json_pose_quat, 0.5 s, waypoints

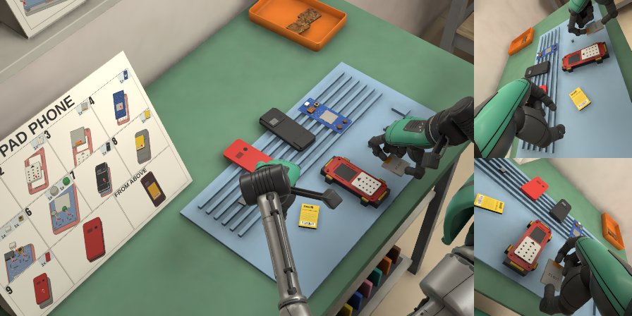R 314 -42 49, 0 0 -100, 100 4 0, 24, tips 16 20 106, 17 74 107, 6 44 66, -10 42 59, -21 41 54. L 407 193 90, 0 0 -100, -42 91 0, 15, tips 16 -25 124, 15 -68 126, 6 -43 74, -10 -40 66, -21 -39 60. Base. Camera -29 835 1180, 41 -48 -78, -77 -64 -1
{"right": {"position": [0.314, -0.042, 0.049], "rotation": [0.001, 0.694, 0.720, 0.002], "gripper": 0.024, "thumb": [0.016, 0.020, 0.106], "index": [0.017, 0.074, 0.107], "middle": [0.006, 0.044, 0.066], "ring": [-0.010, 0.042, 0.059], "little": [-0.021, 0.041, 0.054]}, "left": {"position": [0.407, 0.193, 0.090], "rotation": [0.002, -0.216, 0.976, -0.002], "gripper": 0.015, "thumb": [0.016, -0.025, 0.124], "index": [0.015, -0.068, 0.126], "middle": [0.006, -0.043, 0.074], "ring": [-0.010, -0.040, 0.066], "little": [-0.021, -0.039, 0.060]}, "base": [0.000, 0.000, 0.000]}

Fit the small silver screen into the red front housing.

{"right": {"position": [0.317, -0.065, 0.060], "rotation": [-0.006, 0.475, 0.880, -0.003], "gripper": 0.009, "thumb": [0.016, 0.022, 0.106], "index": [0.017, 0.070, 0.106], "ring": [-0.010, 0.041, 0.059], "little": [-0.021, 0.040, 0.054]}, "left": {"position": [0.407, 0.192, 0.090], "thumb": [0.016, -0.026, 0.124], "index": [0.016, -0.068, 0.125], "middle": [0.006, -0.043, 0.075]}}
